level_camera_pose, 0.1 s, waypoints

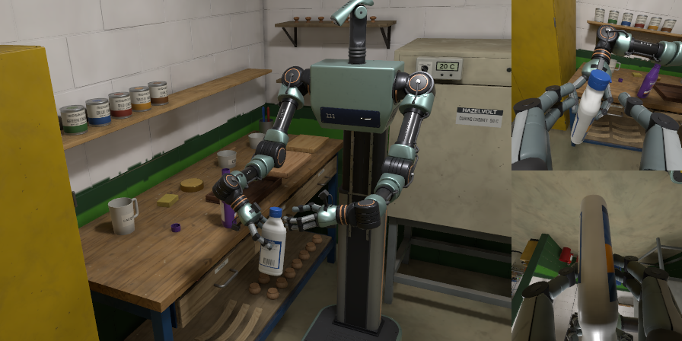R 22 770 1390, 61 67 -42, 42 18 89, 39, tips 0 -29 145, 12 27 147, -12 27 146. L 88 671 1377, -90 18 40, 39 -8 92, 63, tips 0 41 146, 12 -40 147, -12 -40 147. Camera 947, -1 35 94, 100 4 0
R505693598561567458542518589039t500500500i500500500m500500500 L522668594410518540539492592063t500500500i500500500m500500500

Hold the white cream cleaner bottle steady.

R505692598561567457543518589024t500532486i500471489m500472490 L514669598410518540539491592053t500494500i500505500m500505500
